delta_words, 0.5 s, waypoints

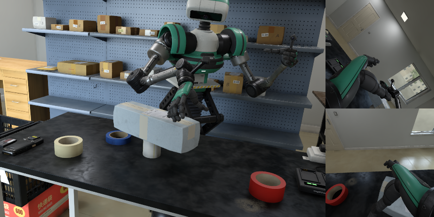R 131 287 911, 46 79 -40, -62 -4 -78, 96, tips 15 -36 106, 21 130 107, 4 130 108, -12 131 105, -31 125 83. L 495 70 1224, -93 -13 -35, -37 8 93, 96, tips 15 12 123, 21 -106 124, 4 -106 125, -13 -107 122, -28 -104 102. Camera 1244, 2 28 96, 100 -5 0

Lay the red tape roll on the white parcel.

R right 174 down 17 near 86 tipnear 11 ccw 4 tipright 9t500500500i500499500m500500500r500500500l500500500 L right 0
